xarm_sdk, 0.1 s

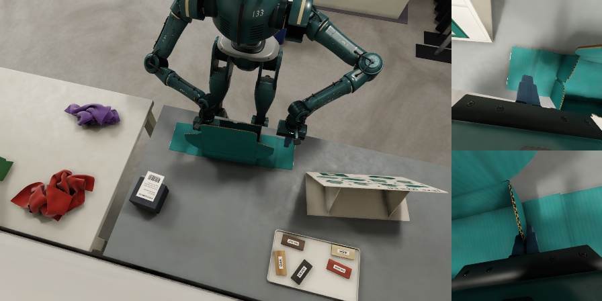R 478 -66 21, 46 4 -89, 8 -100 -1, 3. L 444 288 119, 17 -1 -99, 5 -100 2, 0. Base. Camera 1060 205 1289, -40 -12 -91, -26 96 -1
right.set_servo_cartesian([478.4, -65.8, 20.6, -179.5, -27.3, 4.3])
right.set_gripper_position(20)
left.set_servo_cartesian([444.2, 287.6, 118.8, 178.8, -9.8, 2.8])
left.set_gripper_position(0)
base.move(0.0, 0.0, 0.0)

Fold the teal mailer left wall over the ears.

right.set_servo_cartesian([480.2, -69.2, 11.6, -179.7, -27.8, 3.7])
right.set_gripper_position(0)
left.set_servo_cartesian([446.3, 330.8, 95.9, 179.0, -4.1, 2.8])
